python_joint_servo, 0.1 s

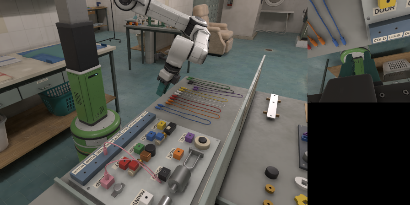R joints -34 69 101 104 -87 -92 -70, 623 -158 140, -37 2 -93, -6 -100 0, 22. Torso joints 567. Base. Camera 1001 -837 535, -45 73 -50, 85 52 -1
arm.servo_j([-0.588, 1.207, 1.762, 1.821, -1.523, -1.612, -1.216])
arm.gripper.move(0.022)
torso.move(0.567)
base.move(0.000, 0.000, 0.000)

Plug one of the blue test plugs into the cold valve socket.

arm.servo_j([-0.671, 1.149, 1.835, 1.701, -1.571, -1.628, -1.074])
torso.move(0.568)
